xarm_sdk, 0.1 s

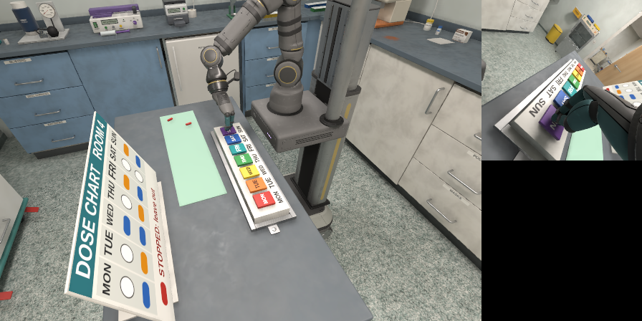R 348 164 51, 1 0 -100, 0 100 0, 0, tips 11 40 102, 17 37 103, 4 40 104. Base. Camera 523 845 536, -22 -71 -67, -95 32 -2
arm.set_servo_cartesian([348.4, 164.1, 51.3, -179.7, 0.3, 179.7])
arm.set_gripper_position(0)
arm.move_thumb(10.9, 39.8, 101.8)
arm.move_index(17.3, 36.6, 103.4)
arm.move_middle(3.9, 39.6, 103.7)
base.move(0.0, 0.0, 0.0)

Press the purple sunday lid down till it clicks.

arm.set_servo_cartesian([348.2, 171.0, 62.2, -179.8, 0.3, 179.7])
arm.move_thumb(13.9, 55.2, 93.3)
arm.move_index(16.8, 28.2, 98.9)
arm.move_middle(3.4, 35.1, 101.8)
base.move(0.0, -0.1, 0.0)
